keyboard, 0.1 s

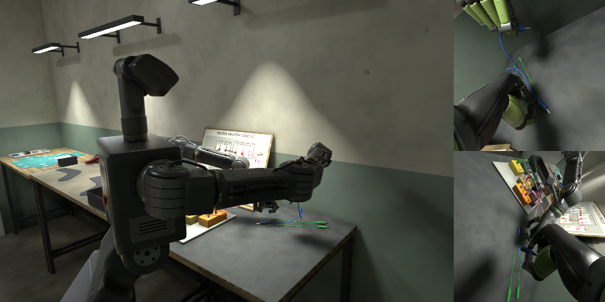R 231 425 1073, 14 97 22, -84 0 54, 0, tips 17 35 106, 18 56 108, 6 45 62, -10 43 56, -22 42 51. L 141 519 1169, 0 100 -1, -96 0 27, 12, tips 17 -28 106, 17 -66 108, 7 -43 74, -10 -40 66, -21 -39 60. Base. Camera 564, -1 21 98, 100 4 0

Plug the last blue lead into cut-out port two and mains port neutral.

R> x1 L> e4
